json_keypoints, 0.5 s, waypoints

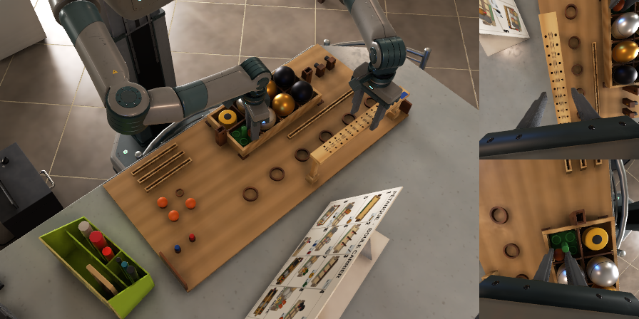R 574 -11 960, 0 0 -100, -93 36 0, 28. L 799 213 1063, 0 0 -100, -100 1 0, 62. Base. Camera 1197 -598 2181, -40 34 -85, 65 76 0
{"right": {"points": [574.0, -10.5, 1080.0, 596.6, -19.1, 960.1, 551.7, -2.0, 960.0]}, "left": {"points": [799.4, 212.8, 1182.9, 758.1, 213.5, 1062.9, 840.3, 212.3, 1062.8]}, "base": [0.0, 0.0, 0.000]}

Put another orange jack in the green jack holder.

{"right": {"points": [573.9, -10.8, 1080.2, 603.9, -21.7, 960.3, 544.9, 0.7, 960.1]}, "left": {"points": [799.7, 212.0, 1182.8, 758.2, 213.2, 1062.9, 840.4, 212.2, 1062.6]}, "base": [0.1, 0.1, 0.001]}
